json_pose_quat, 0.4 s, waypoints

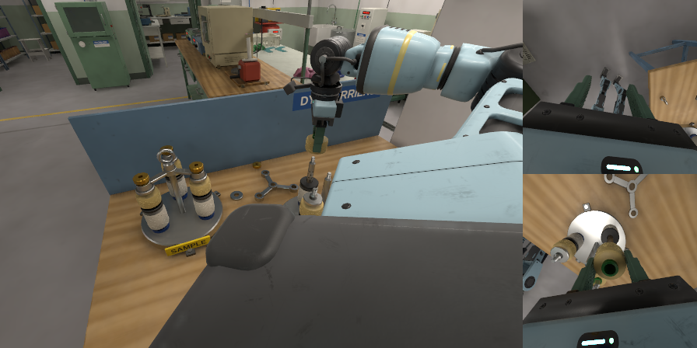R 211 -633 264, 0 1 -100, 28 -96 -1, 50. L 398 253 317, 0 1 -100, 31 -95 0, 64. Base. Head -66 38. Camera 124 -79 576, 32 -72 -61, -91 -41 0
{"right": {"position": [0.211, -0.633, 0.264], "rotation": [0.003, -0.990, -0.139, -0.002], "gripper": 0.050}, "left": {"position": [0.398, 0.253, 0.317], "rotation": [0.003, -0.988, -0.156, -0.002], "gripper": 0.064}, "base": [0.000, 0.000, 0.000], "head": [-1.149, 0.660]}

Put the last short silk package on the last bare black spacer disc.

{"right": {"position": [0.214, -0.633, 0.213], "rotation": [0.002, -0.990, -0.139, -0.001], "gripper": 0.049}}
